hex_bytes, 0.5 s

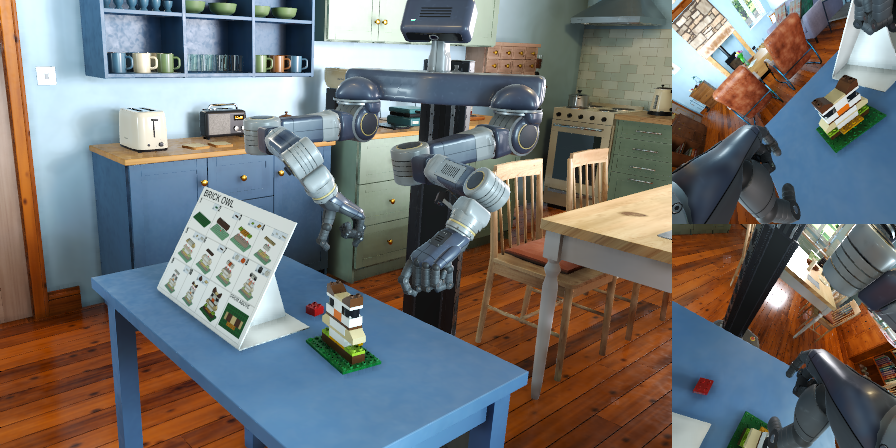R 25 434 1305, -1 100 -2, 86 2 51, 40, tips 15 9 115, 15 84 116, 6 44 74, -10 41 63, -22 40 57. L 191 466 1113, 0 100 0, 89 0 46, 26, tips 16 -19 107, 16 -76 108, 6 -43 74, -10 -40 66, -22 -39 60. Base. Camera 641, 1 28 96, 100 -3 0

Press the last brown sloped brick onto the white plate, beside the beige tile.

90A8C17798008008009508008008008008008008008018128007FF8188097F181F800800800800800800BB1800800800800800800800800800800800800800800800800800800
